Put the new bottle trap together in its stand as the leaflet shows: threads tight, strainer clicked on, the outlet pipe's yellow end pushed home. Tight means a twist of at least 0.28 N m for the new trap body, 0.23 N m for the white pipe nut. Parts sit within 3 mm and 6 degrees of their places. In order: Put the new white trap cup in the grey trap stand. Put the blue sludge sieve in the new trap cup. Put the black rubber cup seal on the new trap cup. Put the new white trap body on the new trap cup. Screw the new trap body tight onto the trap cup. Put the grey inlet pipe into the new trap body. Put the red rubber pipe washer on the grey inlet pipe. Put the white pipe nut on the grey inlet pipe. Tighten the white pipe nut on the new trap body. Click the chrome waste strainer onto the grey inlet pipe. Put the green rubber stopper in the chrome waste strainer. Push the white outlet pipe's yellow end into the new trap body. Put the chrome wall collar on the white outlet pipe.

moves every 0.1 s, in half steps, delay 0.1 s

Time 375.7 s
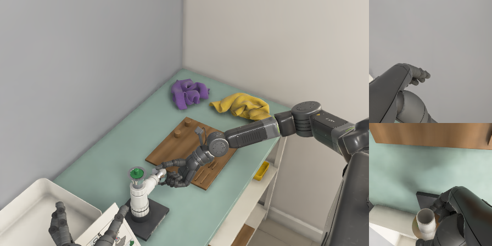C542 R484759473406496467498600495036t515511624i515580625m507544570r490541563l479540557e604712495 L461656362502483599600501498096t515512623i521394624m504394625r487393622l472396602e519733292

R498498492
hold
hold
hold
hold
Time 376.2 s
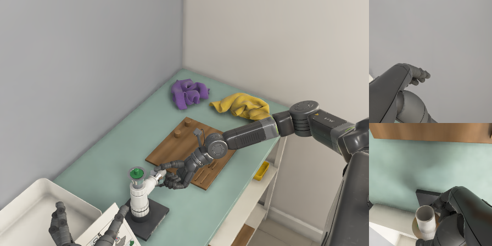C542 R483760472406496467498600495036t515511624i515580625m507544570r490541563l479540557e603712495 L461656362502483599600501498096t515512623i521394624m504394625r487393622l472396602e519733292

hold
hold
hold
Rt500502500i500499500
Rt499500500i500499500
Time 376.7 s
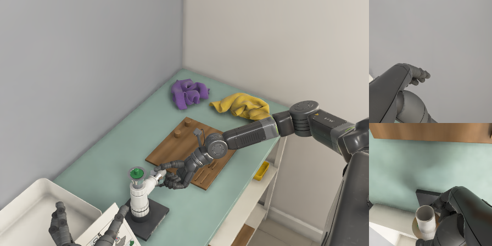C542 R483760472406496467498600495036t515511624i515580625m507544570r490541563l479540557e603712495 L461656362502483599600501498096t515512623i521394624m504394625r487393622l472396602e519733292

Rt500499500i500501500
Rt500498500i500502500
Rt500497500i500503500
Rt500497500i500503500
Ri500504500m500500501r500500501l500500501
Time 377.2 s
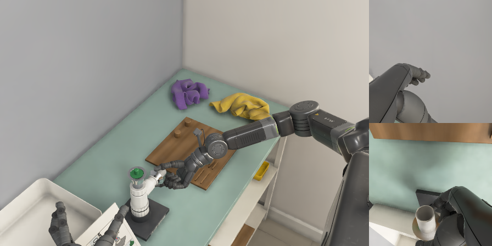C542 R483760472406496467498600495041t515508624i515583625m507544570r490541563l479540557e603712495 L461656362502483599600501498096t515512623i521394624m504394625r487393622l472396602e519733292

Rm500500502r500500502
Rm500500503l500500501
R503498502t500497500i500504500r500500502l500500501
R508498507m500500502
R515498518r500499501
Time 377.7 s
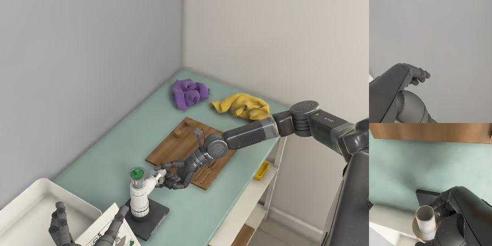C542 R484760473406496467498600495047t515504624i515589625m507544574r490541566l478540558e603712495 L461656362502483599600501498096t515512623i521394624m504394625r487393622l472396602e519733292

R522500530l501499501
R527498540
R536492545
R544480539
R550466526
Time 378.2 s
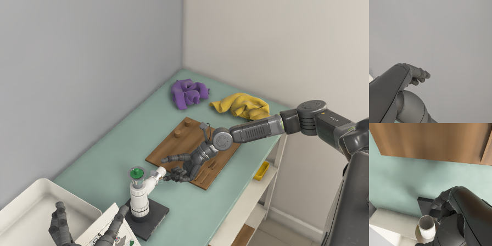C542 R492758482406496467498600495047t515504624i515589625m506544574r490540566l479539559e611712497 L461656362502483599600501498096t515512623i521394624m504394625r487393622l472396602e519733292

R548456513
R546452502
R536458494
R526470492
R515482495
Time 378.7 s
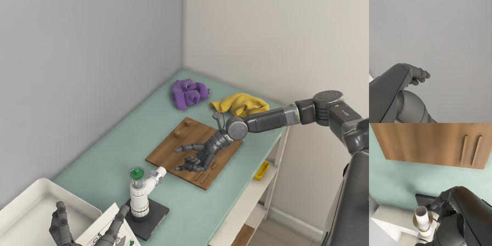C542 R501749483406496467498600496047t515504624i515589625m506544574r490540566l479539559e622704501 L461656362502483599600502498096t515512623i521394624m504394625r487393622l472396602e519733292

hold
hold
hold
hold
hold
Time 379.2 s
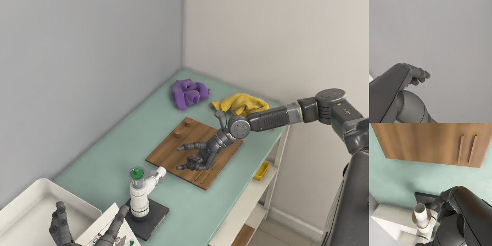C542 R502748482406496467498600495047t515504624i515589625m506544574r490540566l479539559e623704501 L461656362502483599600502498096t515512623i521394624m504394625r487393622l472396602e519733292

hold
hold
hold
hold
hold
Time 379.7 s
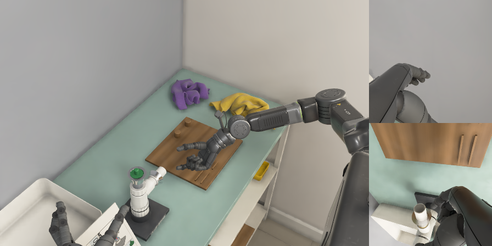C542 R502748482406496467498600495047t515504624i515589625m506544574r490540566l479539559e623704501 L461656362502483599600502498096t515512623i521394624m504394625r487393622l472396602e519733292

hold
hold
hold
hold
hold
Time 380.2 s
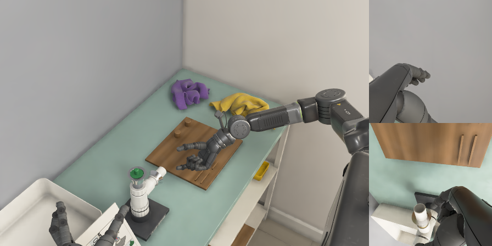C542 R502748482406496467498600495047t515504624i515589625m506544574r490540566l479539559e623704501 L461656362502483599600502498096t515512623i521394624m504394625r487393622l472396602e519733292

hold
hold
hold
hold
hold
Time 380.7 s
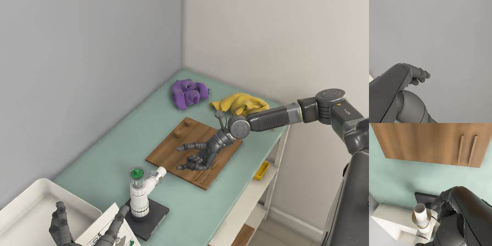C542 R502748482406496467498600495047t515504624i515589625m506544574r490540566l479539559e623704501 L461656362502483599600502498096t515512623i521394624m504394625r487393622l472396602e519733292

done
